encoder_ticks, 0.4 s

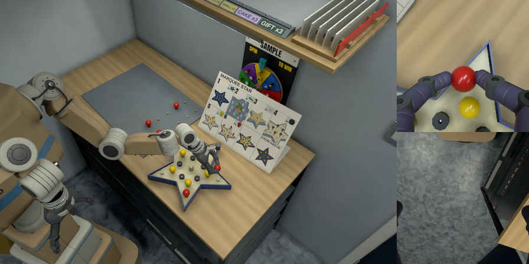R joints 129 -8 -99 79 -84 40 86, 347 -21 363, 0 0 -100, 0 100 0, 126, tips 0 -74 146, 0 74 147. L joints 40 2 24 66 32 -68 52, 579 472 100, 51 18 -84, 33 -95 0, 22, tips 0 20 145, 0 -18 146. Torso joints 626. Base. Camera 777 -189 1158, -25 58 -77, 91 41 1
3510,1959,924,2946,1093,2500,3025,126,0,-74,146,0,74,147,2507,2067,2319,2803,2412,1274,2637,22,0,20,145,0,-18,146,626,0,0,2048

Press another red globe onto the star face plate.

3511,1958,924,2946,1093,2501,3025,126,0,-74,146,0,74,147,2522,2046,2346,2745,2365,1333,2645,7,0,8,141,0,0,139,626,0,0,2048
